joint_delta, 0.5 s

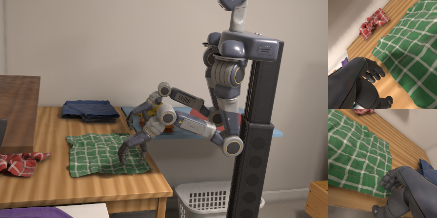R joints 4 -6 -7 116 -2 -72 1, 423 -177 893, 2 0 -100, 100 2 2, 46, tips 15 16 124, 21 77 126, 4 77 126, -12 77 122, -28 79 109. L joints 45 -9 -33 117 3 -72 -12, 413 231 893, 2 0 -100, -100 -3 -2, 47, tips 15 -16 124, 21 -78 125, 4 -78 125, -12 -77 122, -27 -80 109. Torso joints 654. Base. Camera 339 1578 1493, -2 -96 -27, -100 0 9

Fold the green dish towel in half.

R503500503499505501495499t500500500i500500500m500501500r500500500l500500500 L498500497501496500504500t500501500i500500500m500499500r500500500l500500500 B500603404
